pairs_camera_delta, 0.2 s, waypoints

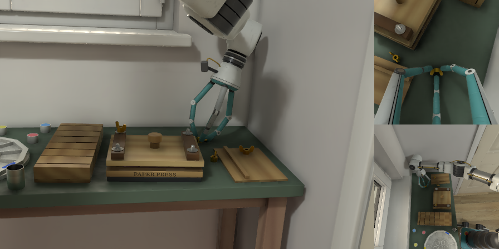R 39 31 1111, -39 92 8, -6 -11 99, 24, tips 0 -20 199, 16 9 199, -15 8 200. Base. Camera 380, 5 -95 -30

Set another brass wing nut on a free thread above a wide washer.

position x=+0 y=+2 z=+1 rotation rx=+0.0 ry=+0.0 rz=-0.1 grip=-9 thumb thumb_x=+0 thumb_y=+5 thumb_z=+0 index index_x=-4 index_y=-3 index_z=+0 middle middle_x=+5 middle_y=-3 middle_z=+0 | base forward=+0 left=+0 turn_left=+0.0
